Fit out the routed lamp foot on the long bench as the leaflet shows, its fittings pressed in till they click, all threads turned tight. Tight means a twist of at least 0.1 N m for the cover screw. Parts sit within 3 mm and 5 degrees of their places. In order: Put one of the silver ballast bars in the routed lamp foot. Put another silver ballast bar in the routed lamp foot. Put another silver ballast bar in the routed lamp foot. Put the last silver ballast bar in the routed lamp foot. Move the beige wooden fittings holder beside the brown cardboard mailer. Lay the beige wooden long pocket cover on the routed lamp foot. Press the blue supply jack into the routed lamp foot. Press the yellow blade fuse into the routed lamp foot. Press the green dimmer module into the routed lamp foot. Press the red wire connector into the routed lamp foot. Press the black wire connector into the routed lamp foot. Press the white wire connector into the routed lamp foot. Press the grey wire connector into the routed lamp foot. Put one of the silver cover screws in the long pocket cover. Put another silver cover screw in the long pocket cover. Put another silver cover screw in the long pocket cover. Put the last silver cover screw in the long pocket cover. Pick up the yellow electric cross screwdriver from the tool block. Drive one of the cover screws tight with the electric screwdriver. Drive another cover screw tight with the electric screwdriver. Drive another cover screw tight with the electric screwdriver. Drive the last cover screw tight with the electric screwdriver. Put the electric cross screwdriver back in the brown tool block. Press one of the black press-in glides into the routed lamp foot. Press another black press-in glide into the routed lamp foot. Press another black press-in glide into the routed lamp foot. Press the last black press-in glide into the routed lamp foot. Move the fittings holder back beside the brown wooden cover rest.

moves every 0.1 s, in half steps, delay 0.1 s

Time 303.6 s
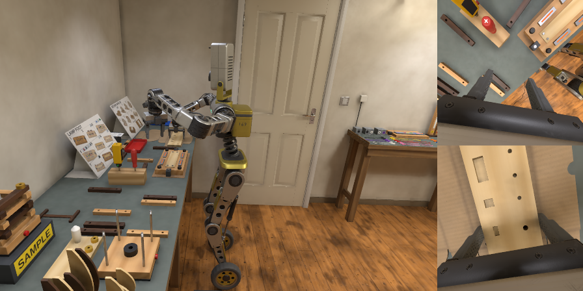C521 R424683765499596530600500502100e487601770 L425614569492599513584499554064e484583521

R500422500
R501404497
R502402485
R503408467
R504414453
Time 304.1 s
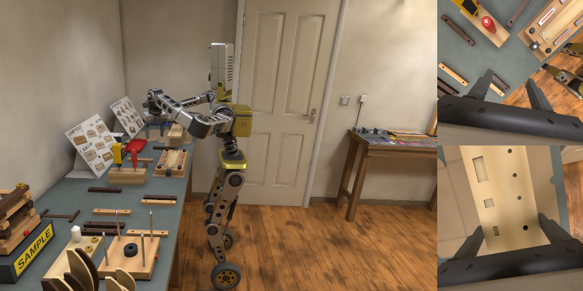C521 R425661762499596529600500502100e492595772 L425614569492599513584499554064e483583521

R506420445
R506424440
R506424438
R508424436
R507428439
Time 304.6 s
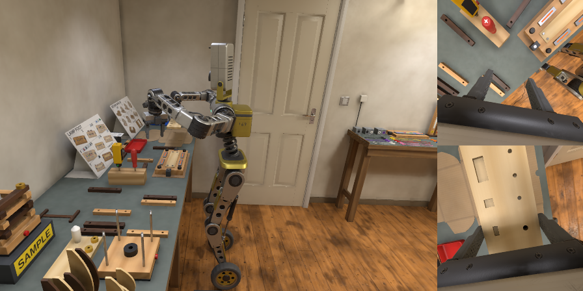C521 R426642749499595530600500502100e488595771 L425614569492599513584499554064e483583521

R505444450e461496491
R503460463e473482491 Le500500500
R503468470e481470493 Le500504500
R502468473e483466492
R502462468500498500500e482460490
